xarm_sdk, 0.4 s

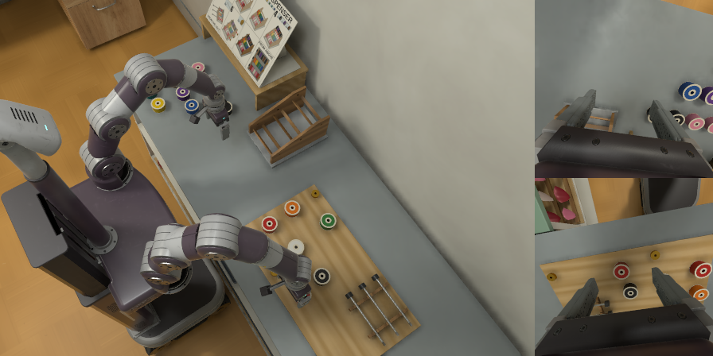R 337 -416 181, 0 0 -100, 0 100 0, 94. L 451 206 154, 0 0 -100, 0 100 0, 94. Base. Camera 86 -603 1548, 26 35 -90, 83 -55 2
right.set_servo_cartesian([336.9, -416.3, 181.4, 179.9, -0.1, 180.0])
right.set_gripper_position(850)
left.set_servo_cartesian([451.1, 206.5, 154.4, 179.9, -0.1, 180.0])
left.set_gripper_position(850)
base.move(0.0, 0.0, 0.0)

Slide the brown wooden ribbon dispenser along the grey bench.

right.set_servo_cartesian([337.0, -416.4, 163.7, 180.0, -0.1, 180.0])
left.set_servo_cartesian([450.9, 206.7, 136.8, 180.0, -0.1, 180.0])
